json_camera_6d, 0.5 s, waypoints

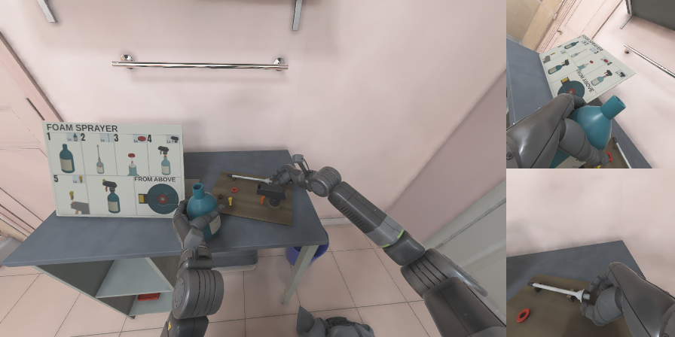R 76 50 671, -74 44 52, 18 -61 77, 12, tips 15 28 124, 15 66 125, 6 44 74, -10 40 66, -22 39 60. L -140 101 483, 29 -44 85, 95 21 -21, 72, tips 16 4 125, 22 -83 125, 4 -84 126, -12 -87 122, -27 -88 109. Base. Head -9 29. Camera 487, 2 -78 -62
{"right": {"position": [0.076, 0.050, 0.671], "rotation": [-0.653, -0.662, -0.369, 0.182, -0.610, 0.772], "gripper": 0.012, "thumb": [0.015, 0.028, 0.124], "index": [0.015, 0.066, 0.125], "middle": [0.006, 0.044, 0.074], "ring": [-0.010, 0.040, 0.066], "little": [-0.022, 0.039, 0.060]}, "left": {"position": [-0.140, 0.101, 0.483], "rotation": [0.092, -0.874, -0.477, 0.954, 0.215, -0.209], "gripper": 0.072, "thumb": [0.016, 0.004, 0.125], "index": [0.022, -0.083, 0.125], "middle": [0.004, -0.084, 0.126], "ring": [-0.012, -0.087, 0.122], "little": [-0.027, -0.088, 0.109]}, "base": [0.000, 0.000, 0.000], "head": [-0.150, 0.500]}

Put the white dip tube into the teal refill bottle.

{"right": {"position": [0.076, 0.050, 0.671], "rotation": [-0.645, -0.669, -0.369, 0.187, -0.606, 0.773], "gripper": 0.002, "thumb": [0.015, 0.034, 0.124], "index": [0.015, 0.059, 0.125], "middle": [0.006, 0.044, 0.074], "ring": [-0.010, 0.040, 0.067], "little": [-0.021, 0.039, 0.060]}, "left": {"position": [-0.142, 0.102, 0.487], "rotation": [0.091, -0.877, -0.471, 0.954, 0.213, -0.213], "gripper": 0.056, "thumb": [0.013, -0.032, 0.126], "index": [0.020, -0.061, 0.121], "middle": [0.004, -0.071, 0.122], "ring": [-0.012, -0.081, 0.122], "little": [-0.026, -0.084, 0.110]}, "base": [0.000, 0.000, 0.000], "head": [-0.163, 0.500]}
